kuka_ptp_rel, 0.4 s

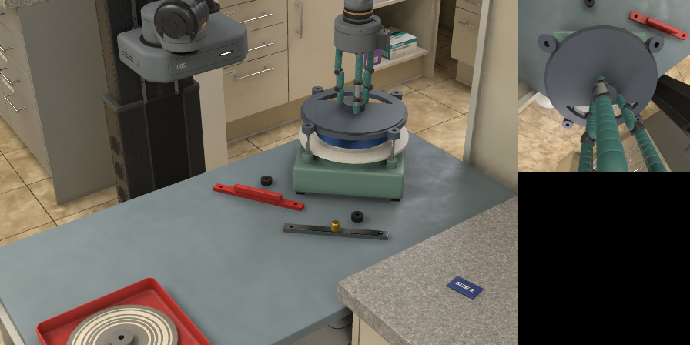R joints 14 -56 35 88 -19 68 24, 516 232 188, 0 -1 -100, -1 -100 1, 50. Torso joints 806. Base. Camera 1741 -799 993, -72 45 -53, 55 84 -3

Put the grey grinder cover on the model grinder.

PTP_REL {A1 0.61, A2 -0.72, A3 1.46, A4 0.97, A5 0.95, A6 -2.94, A7 1.06}
GRIP(44.7)
